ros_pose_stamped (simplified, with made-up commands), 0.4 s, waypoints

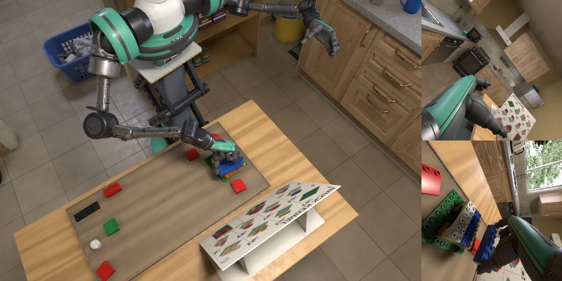R 542 -135 987, 56 -16 -82, 26 96 -1, 64, tips 15 -7 125, 15 100 125, 6 45 63, -10 43 56, -22 41 51. L 475 376 1190, 39 -92 -2, -92 -39 2, 96, tips 15 12 123, 21 -106 124, 4 -106 125, -13 -107 122, -28 -104 102. Base. Camera 892 -485 2014, -40 31 -86, 66 75 -4
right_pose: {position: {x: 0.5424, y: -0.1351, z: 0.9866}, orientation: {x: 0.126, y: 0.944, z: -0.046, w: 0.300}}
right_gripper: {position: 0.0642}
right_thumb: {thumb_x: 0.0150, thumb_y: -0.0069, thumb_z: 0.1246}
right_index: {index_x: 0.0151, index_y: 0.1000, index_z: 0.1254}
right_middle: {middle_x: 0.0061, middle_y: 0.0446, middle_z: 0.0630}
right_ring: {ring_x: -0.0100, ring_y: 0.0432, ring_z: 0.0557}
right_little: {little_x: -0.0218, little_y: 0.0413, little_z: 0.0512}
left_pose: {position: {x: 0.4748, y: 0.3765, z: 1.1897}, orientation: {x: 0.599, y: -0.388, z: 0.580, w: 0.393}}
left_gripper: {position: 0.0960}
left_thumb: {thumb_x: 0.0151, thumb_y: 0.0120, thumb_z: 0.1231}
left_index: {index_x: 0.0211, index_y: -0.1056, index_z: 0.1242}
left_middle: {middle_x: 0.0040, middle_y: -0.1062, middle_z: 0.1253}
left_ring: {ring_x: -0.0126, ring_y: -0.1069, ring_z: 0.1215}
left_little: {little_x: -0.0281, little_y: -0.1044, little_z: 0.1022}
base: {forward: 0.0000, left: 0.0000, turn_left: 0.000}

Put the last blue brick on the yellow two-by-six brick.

right_pose: {position: {x: 0.5408, y: -0.1111, z: 0.9610}, orientation: {x: 0.031, y: 0.953, z: -0.014, w: 0.301}}
right_gripper: {position: 0.0489}
right_thumb: {thumb_x: 0.0157, thumb_y: 0.0157, thumb_z: 0.1279}
right_index: {index_x: 0.0157, index_y: 0.0771, index_z: 0.1283}
right_middle: {middle_x: 0.0061, middle_y: 0.0446, middle_z: 0.0629}
right_ring: {ring_x: -0.0102, ring_y: 0.0435, ring_z: 0.0554}
right_little: {little_x: -0.0211, little_y: 0.0404, little_z: 0.0519}
base: {forward: -0.0001, left: 0.0000, turn_left: 0.000}
